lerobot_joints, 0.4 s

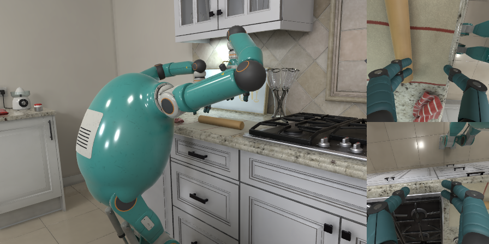R joints 37 104 30 125 -50 115 147, 280 -339 1113, 0 0 -100, 0 100 0, 64, tips 0 -46 146, 12 35 147, -12 35 147. L joints 118 52 -71 110 -75 93 -94, 424 55 1000, 0 -1 -100, -100 -4 0, 64, tips 0 41 145, 12 -40 146, -12 -40 147. Torso joints 420. Base. Camera -585 -1148 1242, 58 79 -19, 80 -60 -3
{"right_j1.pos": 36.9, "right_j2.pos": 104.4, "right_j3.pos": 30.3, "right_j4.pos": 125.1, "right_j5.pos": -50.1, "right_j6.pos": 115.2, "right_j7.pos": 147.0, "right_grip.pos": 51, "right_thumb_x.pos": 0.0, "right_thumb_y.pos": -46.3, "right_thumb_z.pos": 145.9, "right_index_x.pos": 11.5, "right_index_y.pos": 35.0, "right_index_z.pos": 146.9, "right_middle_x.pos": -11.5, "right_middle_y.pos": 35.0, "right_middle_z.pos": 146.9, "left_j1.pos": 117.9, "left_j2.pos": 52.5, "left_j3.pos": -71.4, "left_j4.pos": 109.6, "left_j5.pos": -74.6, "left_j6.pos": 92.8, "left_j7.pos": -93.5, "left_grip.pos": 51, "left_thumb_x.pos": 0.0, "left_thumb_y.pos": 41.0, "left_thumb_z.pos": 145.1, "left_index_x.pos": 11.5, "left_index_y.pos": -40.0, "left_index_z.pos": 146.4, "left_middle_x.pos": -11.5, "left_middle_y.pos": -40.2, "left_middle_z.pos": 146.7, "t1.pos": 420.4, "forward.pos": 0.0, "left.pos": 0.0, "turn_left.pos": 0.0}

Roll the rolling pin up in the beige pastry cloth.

{"right_j1.pos": 36.9, "right_j2.pos": 104.3, "right_j3.pos": 30.3, "right_j4.pos": 125.1, "right_j5.pos": -50.2, "right_j6.pos": 115.3, "right_j7.pos": 147.0, "right_grip.pos": 34, "right_thumb_x.pos": 0.0, "right_thumb_y.pos": -33.1, "right_thumb_z.pos": 145.9, "right_index_x.pos": 11.5, "right_index_y.pos": 28.4, "right_index_z.pos": 146.9, "right_middle_x.pos": -11.5, "right_middle_y.pos": 28.4, "right_middle_z.pos": 146.9, "left_j1.pos": 114.8, "left_j2.pos": 59.1, "left_j3.pos": -71.1, "left_j4.pos": 120.2, "left_j5.pos": -75.0, "left_j6.pos": 90.7, "left_j7.pos": -90.5, "left_grip.pos": 51, "left_thumb_x.pos": 0.0, "left_thumb_y.pos": 41.2, "left_thumb_z.pos": 145.0, "left_index_x.pos": 11.5, "left_index_y.pos": -39.7, "left_index_z.pos": 146.4, "left_middle_x.pos": -11.5, "left_middle_y.pos": -40.1, "left_middle_z.pos": 146.3, "t1.pos": 420.5, "forward.pos": 0.0, "left.pos": 0.2, "turn_left.pos": 0.0}
